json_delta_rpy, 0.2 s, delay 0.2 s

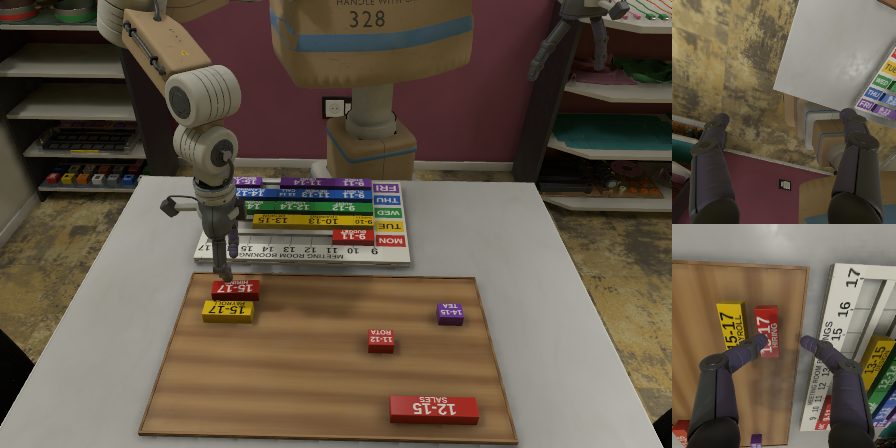R 404 -426 64, -4 3 -100, -93 36 5, 38, tips 0 -27 146, 0 27 146. L 339 241 292, 0 0 -100, 0 -100 0, 126, tips 0 75 146, 0 -74 147. Base. Camera 1062 -472 661, -73 26 -63, 33 94 0

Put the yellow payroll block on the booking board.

{"right": {"position": {"x": 21.4, "y": -6.3, "z": -5.6}, "rotation": {"roll": -0.3, "pitch": -0.4, "yaw": 0.5}}}
